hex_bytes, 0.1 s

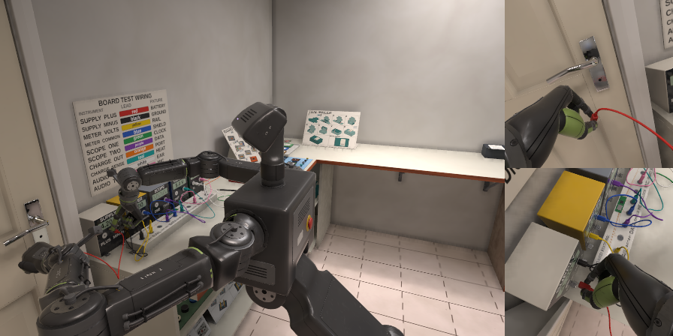R -503 563 1015, -57 77 -29, 33 54 78, 2, tips 15 34 124, 16 57 125, 7 45 62, -10 43 56, -22 42 51. L -580 527 750, -35 81 47, 84 49 -22, 1, tips 15 -34 125, 16 -55 126, 6 -45 63, -10 -43 56, -22 -42 51. Base. Camera 665, -1 32 95, 100 2 0

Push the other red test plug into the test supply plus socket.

800800800800800800FFF800800800800800800800800800800800800800800800800800800800800800FFF800800800800800800800800800800800800800800800800800800
